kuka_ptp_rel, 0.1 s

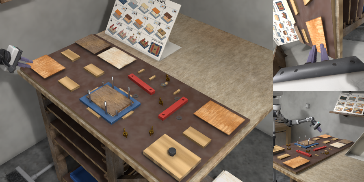R joints -88 61 77 106 -76 -59 104, 790 218 956, 71 -31 -63, -58 25 -78, 13. Torso joints 682. Base. Camera -219 -718 1837, 72 28 -63, 36 -93 0

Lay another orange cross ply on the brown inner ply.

PTP_REL {A1 -0.05, A2 -0.61, A3 0.46, A4 -0.31, A5 0.44, A6 0.37, A7 0.47}
